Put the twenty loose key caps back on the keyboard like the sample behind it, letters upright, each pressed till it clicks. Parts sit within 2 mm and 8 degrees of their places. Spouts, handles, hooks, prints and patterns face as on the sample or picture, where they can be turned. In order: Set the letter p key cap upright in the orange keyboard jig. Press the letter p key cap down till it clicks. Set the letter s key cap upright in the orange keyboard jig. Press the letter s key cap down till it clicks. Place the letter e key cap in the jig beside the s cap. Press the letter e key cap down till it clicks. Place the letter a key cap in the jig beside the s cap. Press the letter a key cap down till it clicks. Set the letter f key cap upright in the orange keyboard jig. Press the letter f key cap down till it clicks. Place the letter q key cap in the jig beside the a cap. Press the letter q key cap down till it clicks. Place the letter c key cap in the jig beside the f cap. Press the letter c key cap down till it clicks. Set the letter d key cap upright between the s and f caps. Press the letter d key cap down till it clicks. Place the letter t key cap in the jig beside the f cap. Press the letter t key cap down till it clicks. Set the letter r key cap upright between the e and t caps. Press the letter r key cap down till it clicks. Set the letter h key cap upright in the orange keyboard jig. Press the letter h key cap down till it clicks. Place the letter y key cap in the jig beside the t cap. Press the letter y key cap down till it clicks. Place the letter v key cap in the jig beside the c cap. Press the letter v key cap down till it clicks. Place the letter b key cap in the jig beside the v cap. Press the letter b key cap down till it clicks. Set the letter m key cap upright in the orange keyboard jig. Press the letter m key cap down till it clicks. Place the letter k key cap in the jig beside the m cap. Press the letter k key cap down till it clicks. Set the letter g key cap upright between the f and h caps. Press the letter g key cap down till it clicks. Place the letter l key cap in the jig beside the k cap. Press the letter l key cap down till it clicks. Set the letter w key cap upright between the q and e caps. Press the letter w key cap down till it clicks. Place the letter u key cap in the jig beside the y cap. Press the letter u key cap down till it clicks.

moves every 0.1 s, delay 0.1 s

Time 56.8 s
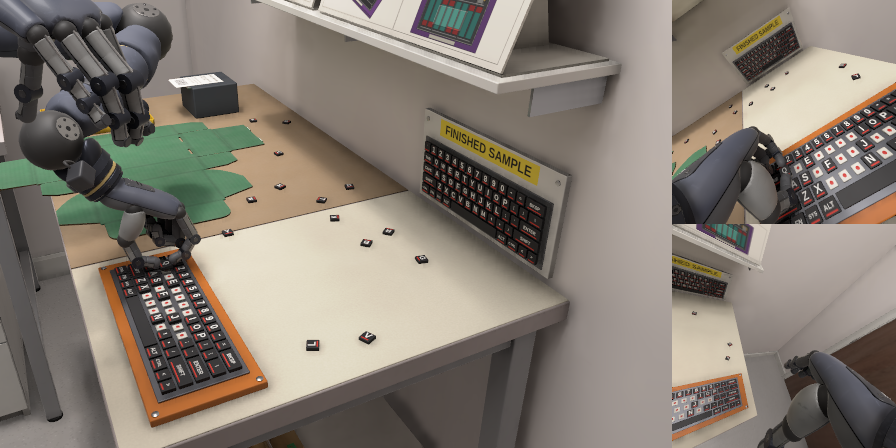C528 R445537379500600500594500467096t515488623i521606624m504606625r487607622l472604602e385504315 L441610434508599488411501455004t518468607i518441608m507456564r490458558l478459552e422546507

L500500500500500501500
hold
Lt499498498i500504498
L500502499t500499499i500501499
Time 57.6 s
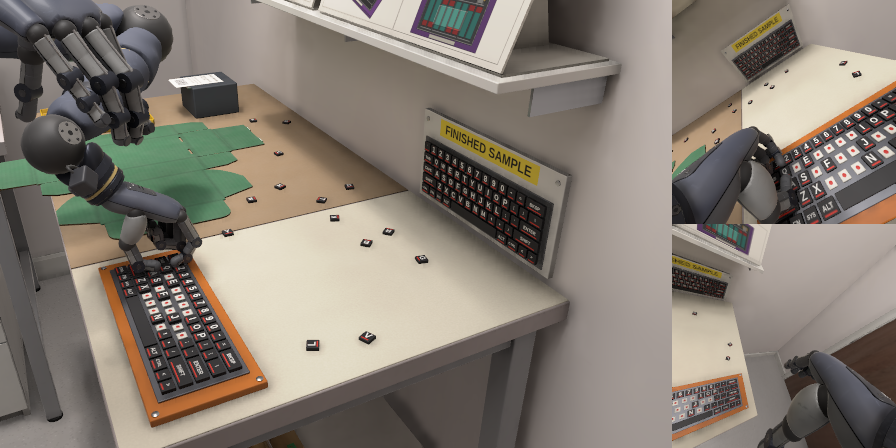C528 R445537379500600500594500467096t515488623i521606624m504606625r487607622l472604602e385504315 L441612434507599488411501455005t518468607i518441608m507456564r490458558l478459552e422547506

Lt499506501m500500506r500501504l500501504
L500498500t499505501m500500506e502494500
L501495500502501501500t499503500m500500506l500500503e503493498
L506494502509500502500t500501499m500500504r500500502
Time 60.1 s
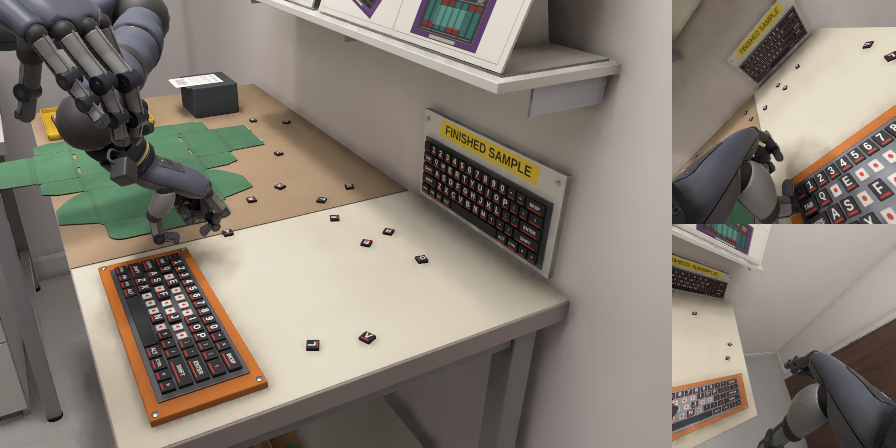C528 R445537378500600500594500467096t515488623i521606624m504606625r487607622l472604602e385504315 L448606448497600506411500454016t518475607i517432608m507456574r490459566l479461559e421540509

L514498562497498498500
L513500562497498498500
L513500562497498498500
L514500563497498498500
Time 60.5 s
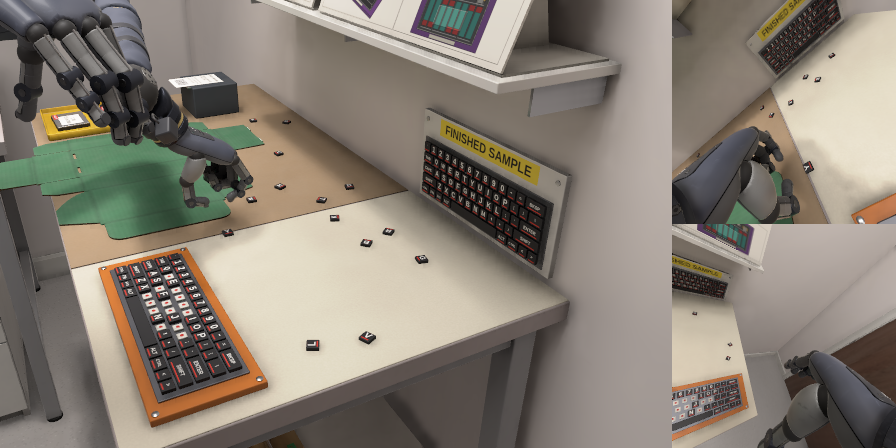C528 R445537379500600500594500467096t515488623i521606624m504606625r487607622l472604602e385504315 L453605471499600502412500452016t518475606i517432608m507456574r490459566l479461559e399537530

L515499563497498498500
L514499562497498498500e459495516
L514500562497498497500e464498511
L514500562497498497500e470499509
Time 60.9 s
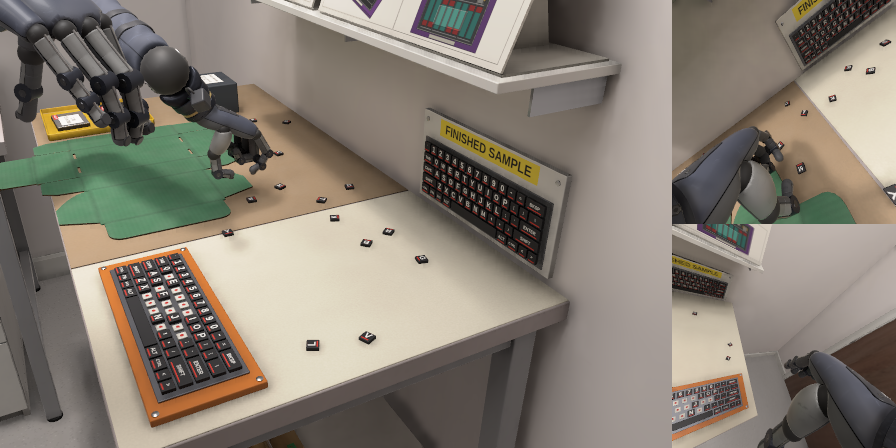C528 R445537379500600500594500467096t515488623i521606624m504606625r487607622l472604602e385505315 L459605498501600497414499450016t518475606i517432608m507456574r490459566l479461559e380533539

L514499562497498498500e477498506
L514501562497498498500e485498504
L514504562498498498500e492499502
L514511560498498498500
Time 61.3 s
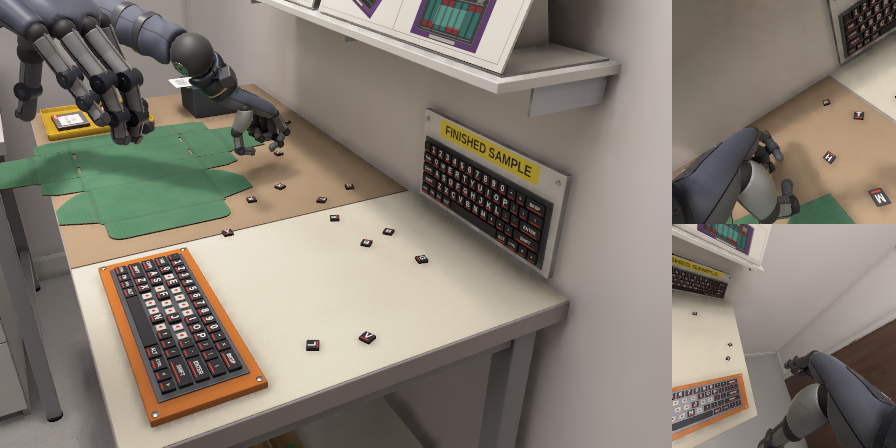C528 R445537379500600500594500467096t515488623i521606624m504606625r487607622l472604602e385505316 L466605527505600492415500447016t518475606i517432608m507456574r490459566l479461559e369533542

L513517556498498498500
L510518543498499498500
L507514529
L503508514500499499500
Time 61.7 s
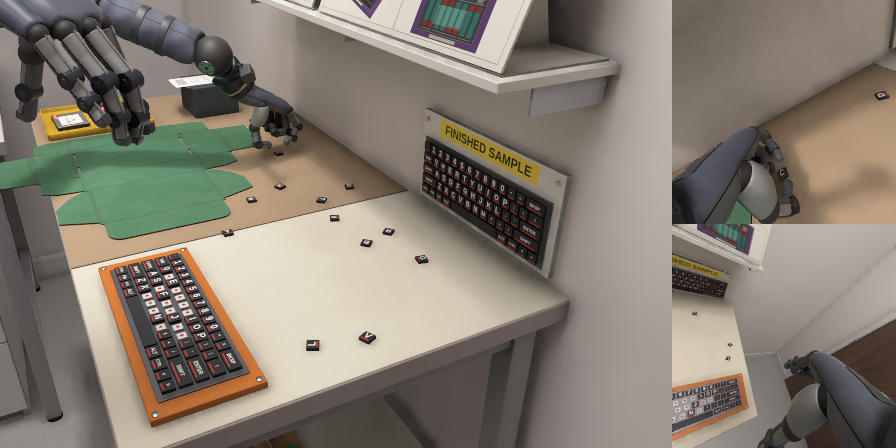C528 R445537379500600500594500467096t515488623i521606624m504606625r487607622l472604602e385505316 L471612549507599489416500446016t518475606i517432608m507456574r490459566l479461559e371533541

hold
hold
hold
L499506500500499500500t500497500i500505500
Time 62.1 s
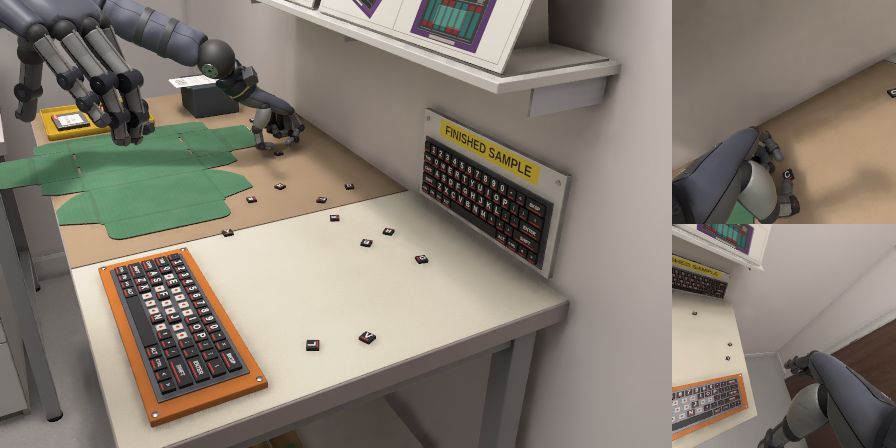C528 R445537379500600500594500467096t515488623i521606624m504606625r487607622l472604602e385505316 L471613551508599489417500445016t518475606i517432608m507456574r490459566l479461559e373533541

L498512500500498500500t500496500
L498511499t500496500i501505500
L499506499t500497500i501506500
Lt500498500i501505500
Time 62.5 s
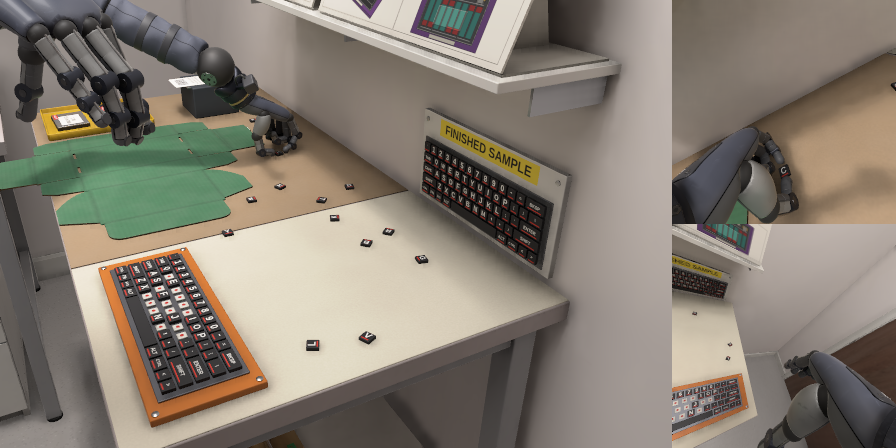C528 R445537379500600500594500467096t515488623i521606624m504606625r487607622l472604602e385505316 L471617551508599489418500443009t518471606i518437608m507456574r490459566l479461559e374533541

L500501500t500498500i500505500
Lt500497500i500505500
L500500500i500505500
L499496500t500499499i500502499
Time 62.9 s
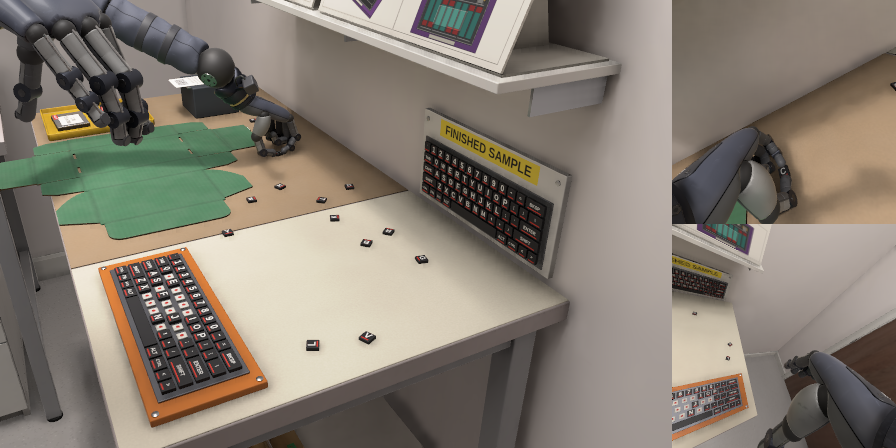C528 R445537379500600500594500467096t515488623i521606624m504606625r487607622l472604602e385505316 L471617551508599489418501443005t518469606i518442608m507456574r490459566l479461559e375533541

L499491498t501497498i501503497m500500497r500500497l500500498
L498481490
L495475478t500495498i501506497m500500497l501500497
L489477461500501500500i501506498m500500497r500500497e483500504
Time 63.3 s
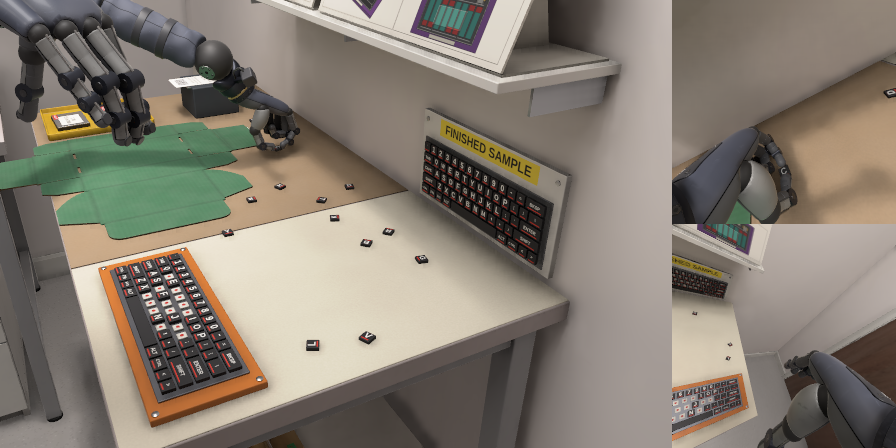C528 R445537379500600500594500467096t515488623i521606624m504606625r487607622l472604602e385505316 L470611548508599489418500443004t519468607i518441608m507456571r491459563l479461558e372533541

L486483447500502500500m500500497l500500498e486501503
L485491439499502501500m500500497r499500497l500500498e493501502
L484497436499502501500e501501500
L484500435500502500500m500500497r500499497l500499498e508501499
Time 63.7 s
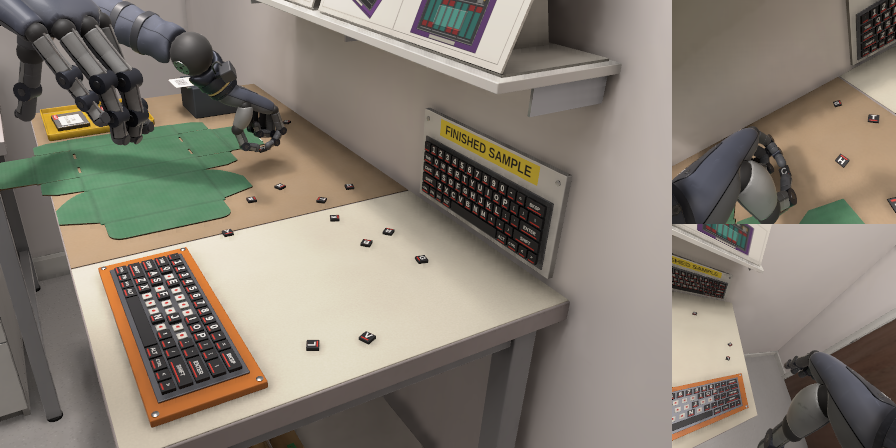C528 R445537379500600500594500467096t515488623i521606624m504606625r487607622l472604602e385505316 L464605525508599488416500445004t518468607i519442609m507456568r490460560l479461555e367533542

L484500435500502500500e515501498
L484500435500502501500e521502495
L483501435499502501500m500500499r499499499l500499499e528503494
L484501435499502500500e534504490
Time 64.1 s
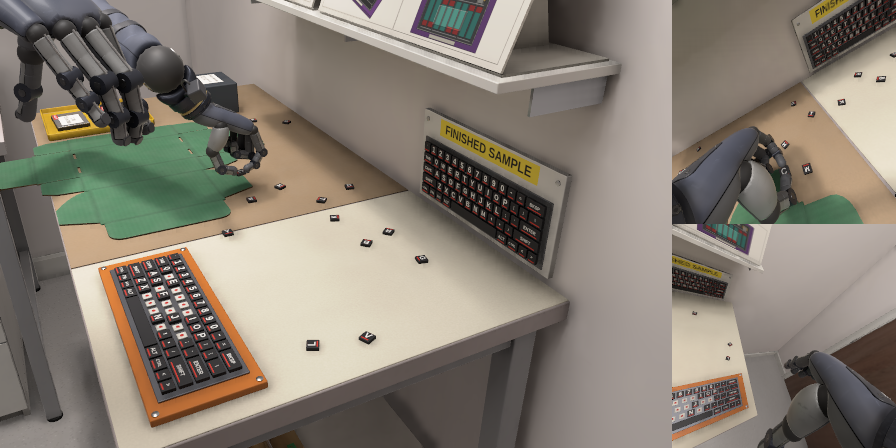C528 R445537379500600500594500467096t515488623i521606624m504606625r487607622l472604602e385505316 L458605498507599489415500447004t518468607i519442609m507456565r490459558l479460553e372533541

L484501436500502500500
L484500436500502501500
L483500435500502501500
L484500435500502500500e558505466
